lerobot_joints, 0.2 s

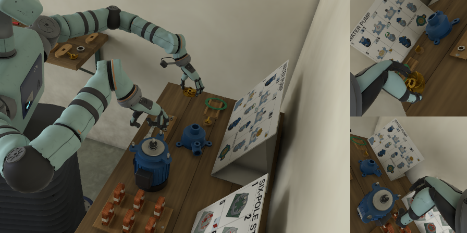R joints 101 73 -64 119 110 -102 101, 492 -170 260, 0 0 -100, 100 2 0, 34, tips 13 8 94, 13 73 98, 5 37 62. L joints 70 66 -61 83 98 -57 19, 625 276 61, 0 1 -100, -88 48 0, 54, tips 13 -7 105, 20 -74 105, 6 -73 105. Torso joints 227. Base. Camera 536 -872 938, 2 74 -67, 100 3 8
{"right_j1.pos": 101.2, "right_j2.pos": 72.9, "right_j3.pos": -63.9, "right_j4.pos": 118.9, "right_j5.pos": 109.6, "right_j6.pos": -102.1, "right_j7.pos": 101.0, "right_grip.pos": 43, "right_thumb_x.pos": 13.1, "right_thumb_y.pos": 8.0, "right_thumb_z.pos": 94.1, "right_index_x.pos": 13.0, "right_index_y.pos": 73.1, "right_index_z.pos": 97.7, "right_middle_x.pos": 5.2, "right_middle_y.pos": 36.7, "right_middle_z.pos": 62.3, "left_j1.pos": 70.4, "left_j2.pos": 65.8, "left_j3.pos": -61.5, "left_j4.pos": 82.6, "left_j5.pos": 98.0, "left_j6.pos": -56.7, "left_j7.pos": 18.8, "left_grip.pos": 67, "left_thumb_x.pos": 12.8, "left_thumb_y.pos": -6.8, "left_thumb_z.pos": 104.6, "left_index_x.pos": 20.2, "left_index_y.pos": -73.5, "left_index_z.pos": 105.3, "left_middle_x.pos": 5.8, "left_middle_y.pos": -73.0, "left_middle_z.pos": 105.0, "t1.pos": 226.7, "forward.pos": 0.0, "left.pos": 0.0, "turn_left.pos": 0.0}

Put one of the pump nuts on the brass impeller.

{"right_j1.pos": 106.6, "right_j2.pos": 62.3, "right_j3.pos": -69.3, "right_j4.pos": 115.2, "right_j5.pos": 108.8, "right_j6.pos": -106.8, "right_j7.pos": 113.9, "right_grip.pos": 26, "right_thumb_x.pos": 14.1, "right_thumb_y.pos": 18.0, "right_thumb_z.pos": 91.1, "right_index_x.pos": 14.0, "right_index_y.pos": 63.2, "right_index_z.pos": 91.8, "right_middle_x.pos": 5.2, "right_middle_y.pos": 37.0, "right_middle_z.pos": 62.1, "left_j1.pos": 75.5, "left_j2.pos": 68.2, "left_j3.pos": -60.3, "left_j4.pos": 83.8, "left_j5.pos": 103.0, "left_j6.pos": -63.5, "left_j7.pos": 21.8, "left_grip.pos": 49, "left_thumb_x.pos": 13.0, "left_thumb_y.pos": -18.3, "left_thumb_z.pos": 104.2, "left_index_x.pos": 19.9, "left_index_y.pos": -67.9, "left_index_z.pos": 105.3, "left_middle_x.pos": 5.6, "left_middle_y.pos": -66.6, "left_middle_z.pos": 104.2, "t1.pos": 226.7, "forward.pos": -0.2, "left.pos": 0.2, "turn_left.pos": 0.0}
